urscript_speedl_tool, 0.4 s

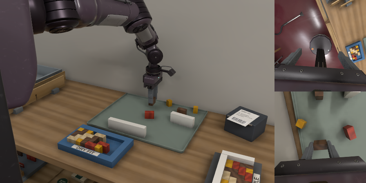R 75 559 1168, 0 100 0, -42 0 -91, 40. L -574 213 798, 0 100 0, 85 0 52, 110. Base. Camera 1470, 0 41 91, 100 -1 0

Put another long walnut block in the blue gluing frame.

speedl(in_tool([-0.011, 0.157, -0.108, 0.01, 0.00, 0.02]), a=5) # right
rq_move(175) # right
speedl(in_tool([-0.002, 0.000, -0.001, 0.00, 0.00, 0.00]), a=5) # left
rq_move(0) # left
set_base([0.000, 0.000, 0.000])
